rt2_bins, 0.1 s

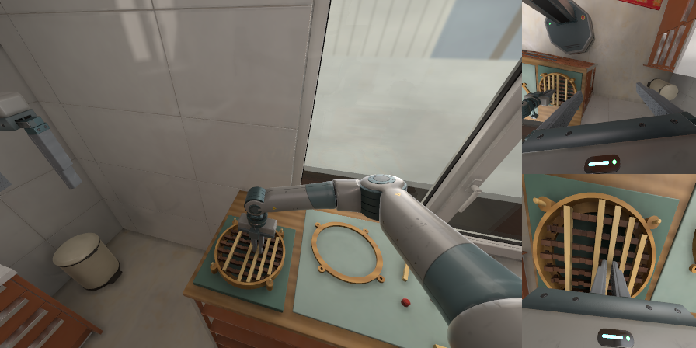R 573 -23 62, 0 -1 -100, -33 -94 1, 11. L 474 426 499, 0 0 -100, 0 100 0, 128. Base. Camera 143 -4 741, 80 -6 -59, -7 -100 0

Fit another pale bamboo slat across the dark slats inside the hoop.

0 128 128 128 130 128 128 213 128 128 128 128 128 128 0 128 128 128
